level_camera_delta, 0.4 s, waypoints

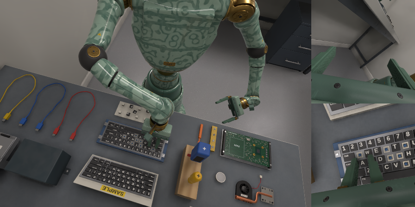R 41 773 235, -9 93 -35, -96 0 27, 21. L 435 911 471, -92 9 -39, -38 -51 77, 110. Base. Camera 1658, 6 87 49, 100 -7 0

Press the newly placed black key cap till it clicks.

R500496499500500500500 L500500500 B500500500
